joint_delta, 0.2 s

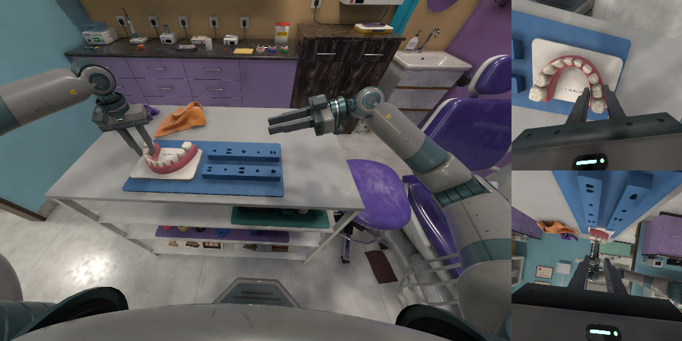R joints 57 42 -48 108 -65 55 138, 579 -27 191, 0 95 -31, -100 0 -1, 34. L joints 90 65 -86 105 -90 93 -119, 570 426 72, 2 0 -100, -36 93 -1, 34. Torso joints 652. Base. Camera 132 4 512, 63 3 -77, 5 -100 0

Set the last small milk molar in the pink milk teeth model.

L512496503502502519506500 B500500500
